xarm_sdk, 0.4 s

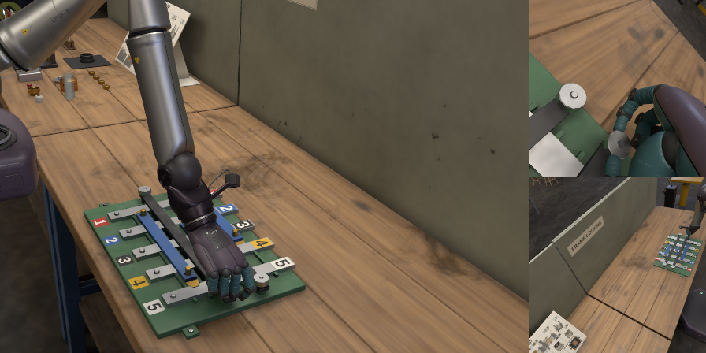R 395 -340 33, 0 0 -100, 25 -97 0, 14, tips 17 25 107, 22 64 109, 6 43 70, -10 41 62, -21 39 56. Base. Camera -7 -1088 702, 47 76 -45, 86 -51 5
arm.set_servo_cartesian([395.2, -340.2, 33.3, -179.9, 0.0, 14.4])
arm.set_gripper_position(121)
arm.move_thumb(17.0, 25.2, 107.1)
arm.move_index(22.3, 64.3, 108.7)
arm.move_middle(6.1, 43.4, 70.3)
arm.move_ring(-9.7, 40.5, 62.3)
arm.move_little(-20.6, 39.3, 56.3)
base.move(0.0, 0.0, 0.0)

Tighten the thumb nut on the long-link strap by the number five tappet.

arm.set_servo_cartesian([394.4, -341.3, 32.1, -179.8, 0.3, 30.2])
arm.set_gripper_position(0)
arm.move_thumb(19.2, 43.2, 98.5)
arm.move_index(21.3, 45.5, 97.5)
arm.move_middle(6.1, 43.4, 65.8)
arm.move_ring(-9.7, 41.0, 58.1)
arm.move_little(-20.6, 39.5, 54.0)
base.move(0.1, 0.0, 0.0)
